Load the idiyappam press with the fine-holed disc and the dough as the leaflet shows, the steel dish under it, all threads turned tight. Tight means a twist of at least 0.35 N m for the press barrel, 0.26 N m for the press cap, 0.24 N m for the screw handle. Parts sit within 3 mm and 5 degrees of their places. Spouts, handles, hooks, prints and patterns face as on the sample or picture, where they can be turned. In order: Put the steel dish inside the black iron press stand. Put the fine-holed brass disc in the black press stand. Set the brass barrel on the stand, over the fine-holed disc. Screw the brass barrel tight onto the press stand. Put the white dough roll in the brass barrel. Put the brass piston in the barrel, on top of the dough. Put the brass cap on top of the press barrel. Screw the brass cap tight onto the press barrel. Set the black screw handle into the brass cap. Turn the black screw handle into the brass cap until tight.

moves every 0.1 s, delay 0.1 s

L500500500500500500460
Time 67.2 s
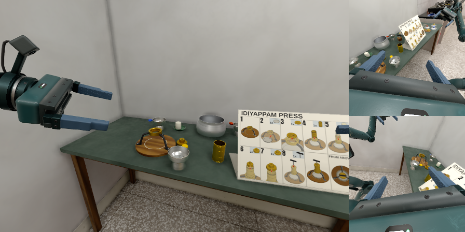C519 R587540305415526547533456584110e626588235 L461524323586533539529533410110e392575283

L501507500496497501500
L502518500491494504500
L503532499484488506500
L503545498478481508500
L504552498476476509500
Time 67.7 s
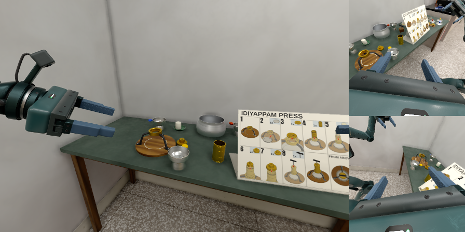C519 R587540305415526547533456584110e626588235 L462537323575549545543515411073e388574279

L504554498477473509500
L503554498480471509500e501498502
L502553498482469508500e508501508
L503551498486467506500e511501511
L503549497490467506500e507494511
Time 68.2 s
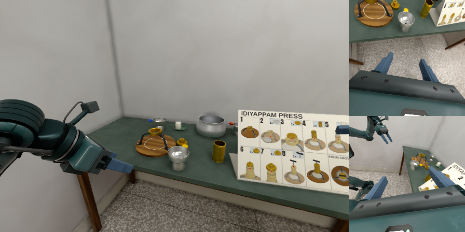C520 R587540305415526547533456584110e626588235 L464567322536576554585498447070e389574281

L502540497493473505500e506489511
L501528498496480503500e505489509
L501516499498488501500e504493506
L500506500
hold
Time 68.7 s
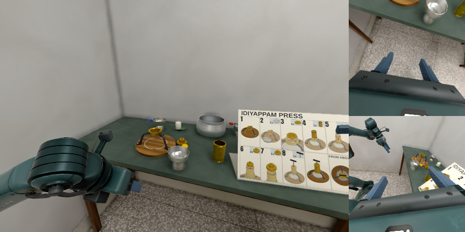C519 R587540305415526547533456584110e626587235 L465580322513582556597500477070e391570285

L500500500
hold
R500498500 L500498500
R500493500e500493500 L500493500e500492500
R500487500e499486500 L500487500e500485500
R500481500e500481500 L500481500e501481501
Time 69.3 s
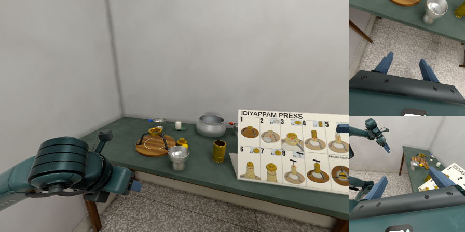C520 R587539305415526547533456584110e626586235 L465580322514582556597500477070e391568285

R500476500e502477501 L500476500e502479503
R500477500e501478501 L500477500e502479502
R500479500e500479500 L500479500e501479501
R500481500e499481500 L500482500e500480500
R500481500e499481500 L500481500e500480500
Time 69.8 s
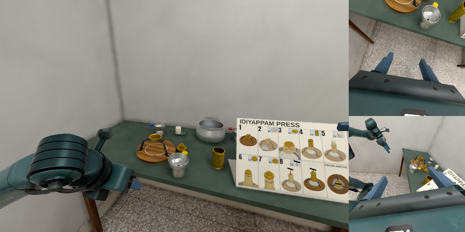C519 R587538305415526547533456584110e626585236 L465578322514582556597500477070e392568285

R500481500e499481500 L500480500e500480500
R500479500e500479500 L500479500e501479501
R500481500e500480499 L500481500e501480500
R500480500e500480499 L500481500e501480500
R500480500e500480500 L500480499e500480500
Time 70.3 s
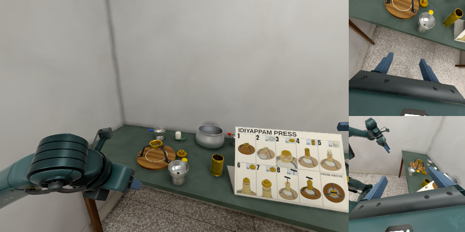C519 R587538305415526547533457584110e626585236 L465578322514582556597500477070e392568285

R500480500e500480500 L500480500e501480501
R500482500e499482500 L500482500e500481500
R500483500e498483500 L500483500e500481499
R500487500e497486499 L500487500e499484498
R500494500e498493499 L500494500e500491498
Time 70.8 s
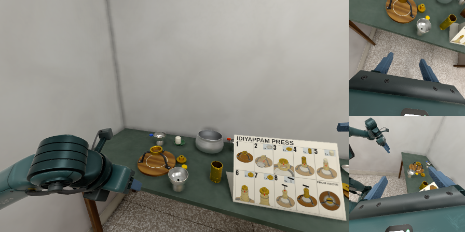C519 R587539305415526547533456584110e626586236 L465579322514582556597500477070e391569285

R500499500
hold
hold
hold
hold
hold
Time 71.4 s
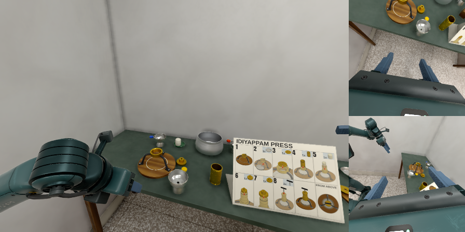C519 R587540305415526547533456584110e626588235 L465580322514582556597500477070e391570284

B501497499
B502494498
B503492498
B503490497
B504488496
B505486495
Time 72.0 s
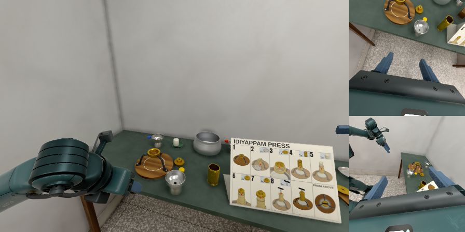C520 R587540305415526547533456584110e627588236 L465580322514582556597500477070e392570285

B506483495
B506481494
B507479494
B508477493
B509474492
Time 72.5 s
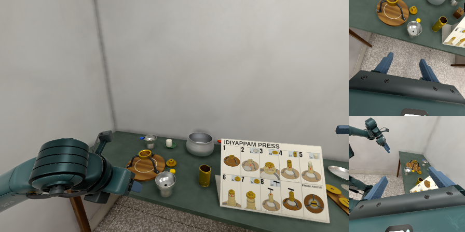C519 R587540305415526547533456584110e627588236 L465580322514582556597500477070e393570285

B509472492
B509471491
B510470491
B511468490
B511467490
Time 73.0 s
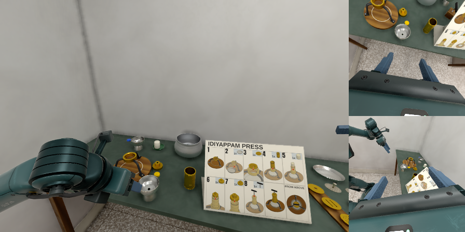C519 R587540305415526547533456584110e628588236 L465580322514582556597500477070e393570286

B511465489
B512464489
B513463489
B513463489
B512462488
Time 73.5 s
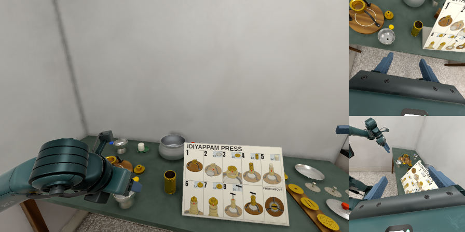C520 R587540305415526547533456584110e628588236 L465580322514582556597500477070e394570286

B512461488
B513460488
B514460488
B514460487
B513460487
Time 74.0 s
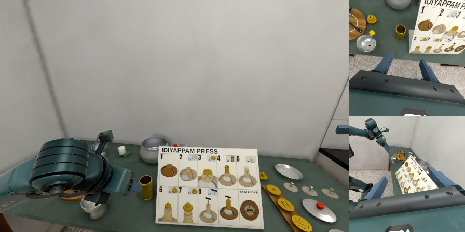C520 R587540305415526547533456584110e628588236 L465580322514582556597500477070e394570286

B513460488
B513461488
B513461488
B512461488
B512462489
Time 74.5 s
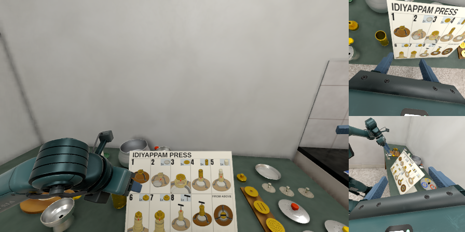C520 R587540305415526547533456584110e628588236 L465580322514582556597500477070e394570286

B512463489
B512465489
B512466489
B511467490
B511468490
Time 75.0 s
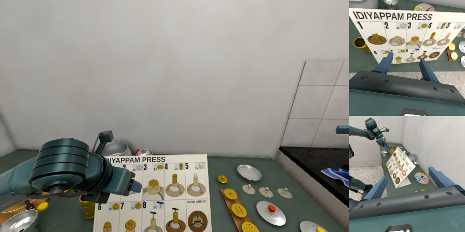C519 R587540305415526547533456584110e628588236 L465580322514582556597500477070e393570285

B510469491
B510471491
B509473492
B508475492
B507477493
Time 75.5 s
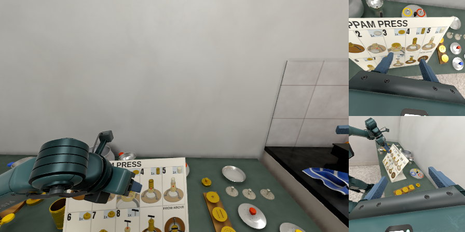C520 R587540305415526547533456584110e627588235 L465580322514582556597500477070e393570285

B507479494
B507481494
B506483495
B505485495
B504488496
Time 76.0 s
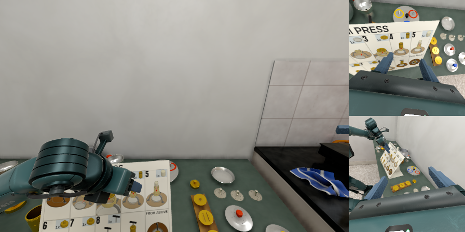C520 R587540305415526547533457584110e626588235 L465580322514582556597500477070e392570285

B503490497
B502493498
B502495499
hold
hold
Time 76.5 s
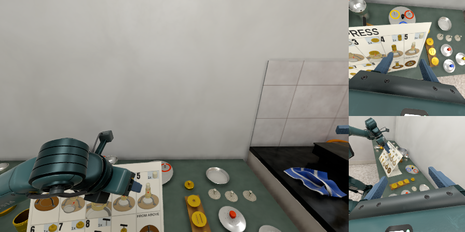C519 R587540305415525547533456584110e626588236 L465580322514582556597500477070e391570285

hold
hold
hold
R498508507499500497460
R495518514499501494460
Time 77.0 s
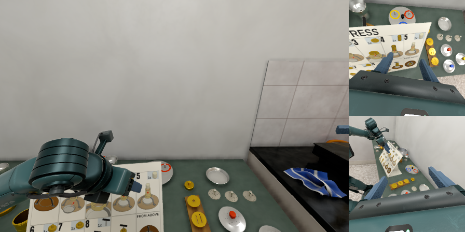C520 R587540305415526547533456584110e626587236 L465580322514582556597500477070e391570284

R492528522498502491460
R490536528497502489460
R489540532497503487460
R489541533497503486460
R489540533497502486460
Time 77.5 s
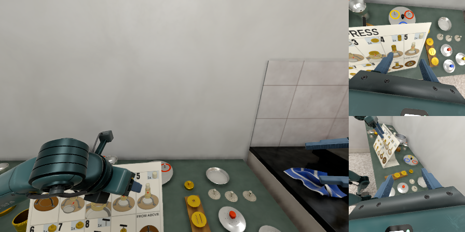C520 R582558319424544548527454585070e628582236 L465580322514582556597500477070e391570284

R489540533497502486460
R490541533498503486460e507476513
R490541532498503486462e501489522
R490540533497503486500e494502532
R490540534497503486500e489510535
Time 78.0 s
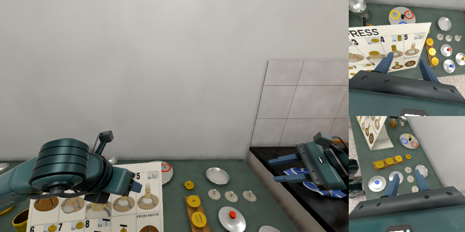C519 R576581337441565548518453586032e630574247 L465580322514582556597500477070e391570285

R489540533498503486500e484516536
R489540532498503486500
R490539533497503486500
R490539533497503486500
R489539533498502486500
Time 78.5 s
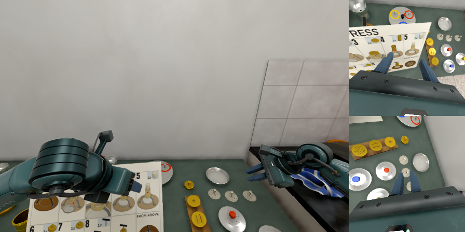C519 R571603355462580546510454588017e619583266 L465580322514582556597500477070e391570285

R489539533498502486500
R490539532498503486500
R491539532498503486500
R491537531498503486500
R491534529498502487500
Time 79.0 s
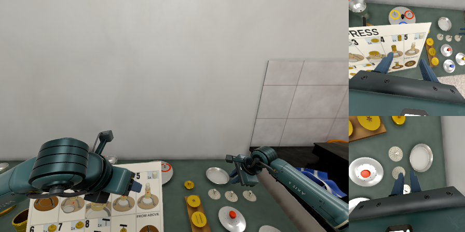C519 R566624372486589543502457590017e602588283 L465580322514582556597500477070e391570285

R493525522498502490500
R495516515499502494500
R497508507500501497500
R499503502
hold
